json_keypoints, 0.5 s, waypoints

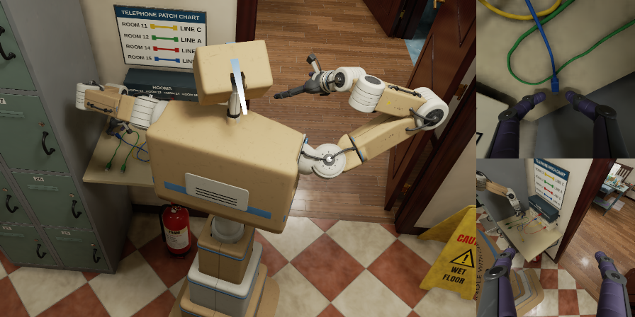R 248 -125 587, 48 64 -60, 84 -53 12, 126, tips 0 -74 146, 0 74 147. L 327 645 46, 17 35 -92, -89 45 0, 31, tips 0 24 146, 0 -24 146. Base. Camera -798 -248 1383, 64 18 -74, 32 -95 4
{"right": {"points": [190.2, -201.1, 659.5, 186.4, -86.4, 578.5, 309.4, -163.3, 595.5], "thumb": [0.0, -74.4, 146.1], "index": [0.0, 73.6, 146.7]}, "left": {"points": [305.6, 602.2, 156.6, 303.7, 655.9, 46.3, 349.4, 633.1, 46.2], "thumb": [0.0, 23.8, 145.5], "index": [0.0, -23.9, 146.3]}, "base": [0.0, 0.0, 0.000]}

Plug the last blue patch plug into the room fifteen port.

{"right": {"points": [190.7, -201.0, 659.4, 186.8, -86.2, 578.5, 309.8, -163.2, 595.4]}, "left": {"points": [308.7, 609.7, 123.2, 318.1, 658.0, 13.0, 341.5, 646.3, 13.0], "thumb": [0.0, 10.6, 141.5], "index": [0.0, -4.6, 140.2]}}
